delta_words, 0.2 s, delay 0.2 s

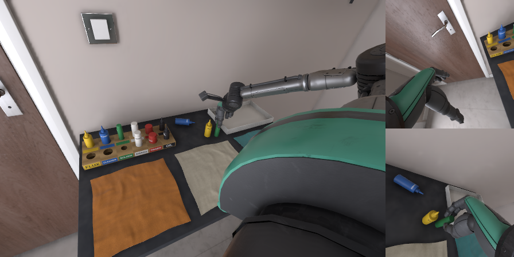R 153 450 596, 0 100 0, 8 0 100, 13, tips 15 33 124, 24 61 125, 6 61 125, -10 40 62, -21 40 56. L -358 330 128, 0 100 0, 77 0 -64, 96, tips 15 12 123, 21 -106 124, 4 -106 125, -13 -107 122, -28 -104 102. Base. Head -50 35. Camera 522, 5 63 77, 100 -8 0

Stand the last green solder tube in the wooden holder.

R up 5 near 1 close 13t501508497i499496499m500496499r500500496l500500498 L right 0
